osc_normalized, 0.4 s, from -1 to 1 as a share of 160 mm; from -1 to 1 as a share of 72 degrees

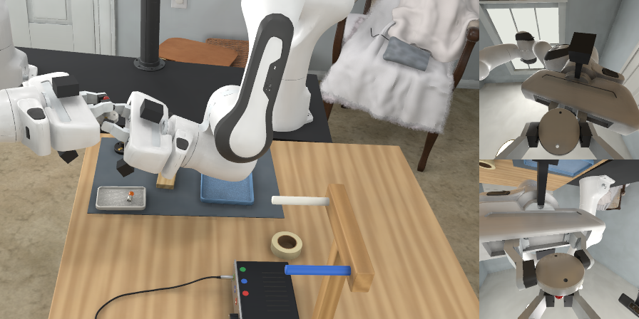R 475 -9 233, -47 88 -3, -88 -47 -1, 10. L 472 2 202, 11 -92 37, 99 12 1, 44. Camera 1365 170 784, -81 7 -59, 0 99 11

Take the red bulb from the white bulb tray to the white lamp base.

[-0.003, -0.005, 0.001, -0.006, 0.000, -0.091, 0.38, -0.002, -0.005, 0.000, 0.000, 0.000, 0.000, 0.16]
